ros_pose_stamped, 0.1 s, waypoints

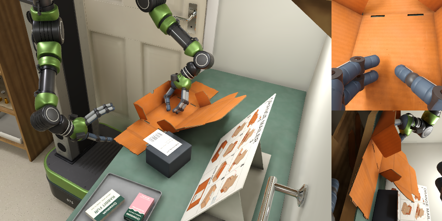R 366 -259 61, 53 84 -13, 2 14 99, 126, tips 0 -75 146, 12 74 147, -12 74 147. L 494 -8 22, 8 -71 -70, -97 10 -21, 20, tips 0 19 145, 12 -18 146, -12 -18 146. Base. Camera 1040 -990 908, -40 67 -62, 85 52 2
right_pose: {position: {x: 0.3663, y: -0.2588, z: 0.0608}, orientation: {x: 0.187, y: 0.727, z: 0.629, w: 0.201}}
right_gripper: {position: 0.1261}
right_thumb: {thumb_x: 0.0000, thumb_y: -0.0752, thumb_z: 0.1459}
right_index: {index_x: 0.0115, index_y: 0.0737, index_z: 0.1467}
right_middle: {middle_x: -0.0115, middle_y: 0.0737, middle_z: 0.1467}
left_pose: {position: {x: 0.4942, y: -0.0083, z: 0.0225}, orientation: {x: 0.587, y: -0.712, z: 0.323, w: 0.210}}
left_gripper: {position: 0.0202}
left_thumb: {thumb_x: 0.0000, thumb_y: 0.0194, thumb_z: 0.1451}
left_index: {index_x: 0.0115, index_y: -0.0179, index_z: 0.1463}
left_middle: {middle_x: -0.0115, middle_y: -0.0181, middle_z: 0.1461}
base: {forward: 0.0000, left: 0.0000, turn_left: 0.000}

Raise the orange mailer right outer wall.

right_pose: {position: {x: 0.4034, y: -0.2549, z: 0.0520}, orientation: {x: 0.188, y: 0.728, z: 0.628, w: 0.201}}
right_thumb: {thumb_x: 0.0000, thumb_y: -0.0747, thumb_z: 0.1454}
right_index: {index_x: 0.0115, index_y: 0.0736, index_z: 0.1468}
right_middle: {middle_x: -0.0115, middle_y: 0.0736, middle_z: 0.1468}
left_pose: {position: {x: 0.4929, y: -0.0091, z: 0.0158}, orientation: {x: 0.586, y: -0.714, z: 0.322, w: 0.205}}
left_gripper: {position: 0.0294}
left_thumb: {thumb_x: 0.0000, thumb_y: 0.0287, thumb_z: 0.1475}
left_index: {index_x: 0.0115, index_y: -0.0183, index_z: 0.1466}
left_middle: {middle_x: -0.0115, middle_y: -0.0185, middle_z: 0.1462}
base: {forward: -0.0001, left: 0.0001, turn_left: 0.001}
